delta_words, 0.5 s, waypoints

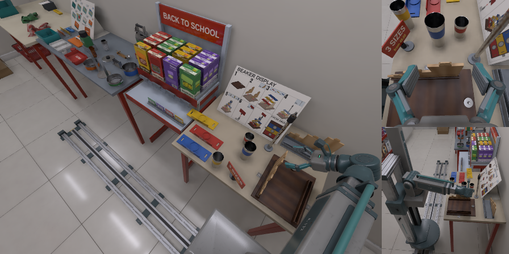R 439 666 319, -60 64 48, 63 1 78, 90. Base. Camera 1638, 0 81 58, 100 0 0

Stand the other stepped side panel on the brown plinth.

R right 58 up 42 near 1 tipaway 1 cw 18 B500500500
